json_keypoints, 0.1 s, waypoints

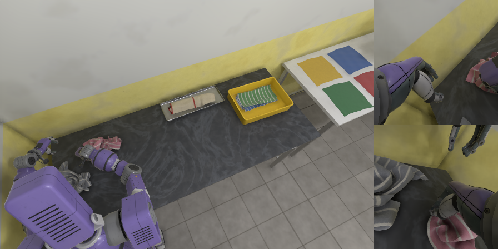R 586 110 35, 0 0 -100, 73 68 0, 0, tips 15 39 125, 20 48 125, 5 48 126, -13 47 121. L 666 233 163, 23 -8 -97, -91 33 -25, 43, tips 15 -18 124, 21 -76 125, 4 -76 125, -13 -77 122. Base. Camera -82 -331 1308, 45 -18 -87, -37 -93 0
{"right": {"points": [586.4, 110.4, 155.1, 578.8, 103.4, 35.1, 593.5, 117.0, 35.1], "thumb": [14.9, 39.0, 124.8], "index": [19.5, 48.5, 124.9], "middle": [4.5, 48.2, 125.5], "ring": [-13.0, 47.0, 121.4]}, "left": {"points": [637.8, 243.2, 279.6, 636.7, 243.3, 155.5, 694.5, 222.7, 171.1], "thumb": [14.7, -17.6, 124.1], "index": [20.7, -75.9, 125.3], "middle": [3.7, -76.0, 125.0], "ring": [-12.6, -76.5, 121.7]}, "base": [0.0, 0.0, 0.000]}

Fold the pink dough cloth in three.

{"right": {"points": [584.8, 108.4, 168.8, 577.0, 101.5, 48.8, 592.0, 115.1, 48.7], "thumb": [17.8, 65.3, 113.7], "index": [19.5, 35.6, 119.0], "middle": [4.8, 39.3, 120.6], "ring": [-13.0, 47.3, 121.4]}, "left": {"points": [638.5, 244.4, 279.6, 636.6, 244.5, 155.5, 694.4, 223.3, 170.8], "thumb": [14.8, -17.4, 124.1], "middle": [3.8, -74.9, 124.9], "ring": [-12.6, -76.7, 121.7]}, "base": [0.0, 0.3, 0.000]}
